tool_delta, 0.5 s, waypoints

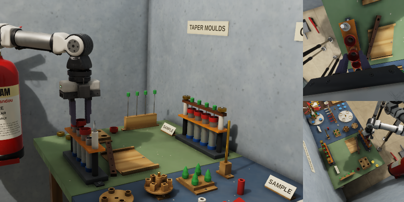R -207 291 970, 0 100 0, 87 0 50, 33. Base. Camera 1237, 1 23 97, 100 -3 0

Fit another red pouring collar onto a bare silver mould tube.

R500500514500500499490 B499500500
